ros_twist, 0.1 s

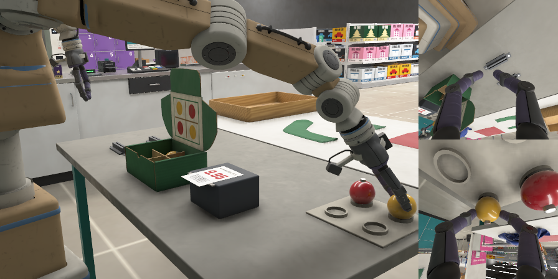R 557 -634 48, 38 -39 -84, 72 70 0, 40, tips 0 -29 146, 0 28 147. L 350 280 201, 14 -11 -98, 65 76 0, 18, tips 0 17 146, 0 -17 147. Base. Camera -194 -915 358, 65 72 -24, 74 -67 -3

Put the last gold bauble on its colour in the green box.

right_twist: {linear: {x: -0.004, y: 0.005, z: 0.095}, angular: {x: 0.00, y: 0.00, z: 0.00}}
right_gripper: {position: 0.025}
right_thumb: {thumb_x: 0.000, thumb_y: 0.000, thumb_z: 0.000}
right_index: {index_x: 0.000, index_y: 0.000, index_z: 0.000}
left_twist: {linear: {x: 0.000, y: 0.000, z: 0.000}, angular: {x: 0.00, y: 0.00, z: 0.00}}
left_gripper: {position: 0.018}
left_thumb: {thumb_x: 0.000, thumb_y: 0.000, thumb_z: 0.000}
left_index: {index_x: 0.000, index_y: 0.000, index_z: 0.000}
cmd_vel: {linear: {x: 0.000, y: 0.000}, angular: {z: 0.00}}
